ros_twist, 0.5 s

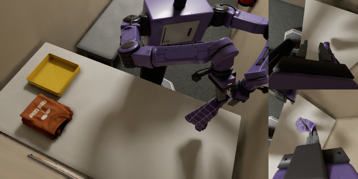R 568 1 464, 35 25 -90, 93 1 36, 2. L 516 188 253, 0 0 -100, 84 -54 0, 39. Base. Camera 812 -414 1093, -47 12 -87, 21 98 2

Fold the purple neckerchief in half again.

right_twist: {linear: {x: 0.000, y: 0.000, z: 0.000}, angular: {x: 0.00, y: 0.00, z: 0.00}}
right_gripper: {position: 0.005}
left_twist: {linear: {x: 0.000, y: 0.000, z: 0.000}, angular: {x: 0.00, y: 0.00, z: 0.00}}
left_gripper: {position: 0.039}
cmd_vel: {linear: {x: 0.000, y: 0.000}, angular: {z: 0.000}}
